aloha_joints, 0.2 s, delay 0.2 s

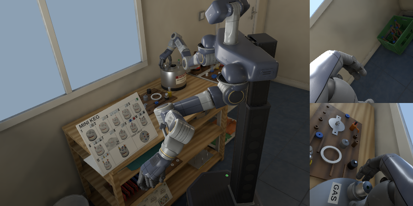R joints 76 66 3 39 35 -110 -91, 304 -684 193, 0 0 -100, 90 43 0, 41, tips 15 19 124, 24 75 125, 6 75 125, -10 40 66, -21 39 60. L joints 3 73 69 97 -38 -98 -65, 445 501 258, 0 0 -100, -95 -33 0, 45, tips 15 -17 124, 24 -76 126, 7 -77 125, -10 -40 66, -21 -39 60. Torso joints 603. Base. Camera 406 1125 979, 1 -85 -52, -100 4 -8
[0.049, 1.273, 1.207, 1.688, -0.670, -1.719, -1.126, 0.46, 0.015, -0.017, 0.124, 0.024, -0.076, 0.126, 0.007, -0.077, 0.125, -0.010, -0.040, 0.066, -0.021, -0.039, 0.060, 1.320, 1.153, 0.060, 0.686, 0.618, -1.926, -1.593, 0.43, 0.015, 0.019, 0.124, 0.024, 0.075, 0.125, 0.006, 0.075, 0.125, -0.010, 0.040, 0.066, -0.021, 0.039, 0.060, 0.603, 0.000, 0.000, 0.000]

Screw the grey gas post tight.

[0.048, 1.273, 1.207, 1.689, -0.670, -1.719, -1.126, 0.46, 0.015, -0.017, 0.124, 0.024, -0.076, 0.126, 0.007, -0.077, 0.125, -0.010, -0.041, 0.065, -0.021, -0.040, 0.060, 1.318, 1.141, 0.067, 0.709, 0.614, -1.919, -1.562, 0.33, 0.015, 0.023, 0.125, 0.024, 0.070, 0.125, 0.006, 0.070, 0.125, -0.010, 0.040, 0.066, -0.021, 0.039, 0.060, 0.603, 0.000, 0.000, 0.000]
